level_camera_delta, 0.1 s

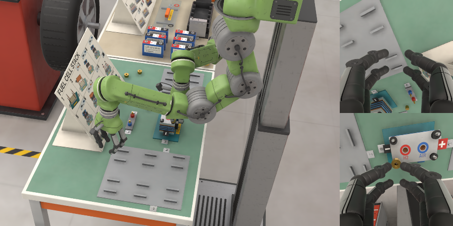R 90 1189 1284, 0 100 0, 26 0 96, 14, tips 18 -15 147, 18 15 147, -18 14 146, -18 -14 146. L -152 1188 1127, -3 100 -1, -83 -2 56, 28, tips 18 22 147, 18 -22 147, -18 -22 147, -18 22 146. Base. Camera 1296, 3 67 74, 100 -5 0

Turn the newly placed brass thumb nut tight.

R500498505500471500493t500504499i500496498m500497499r500504499 L500500500500500500501t500500501i500500500m500500500r500500500 B500500500
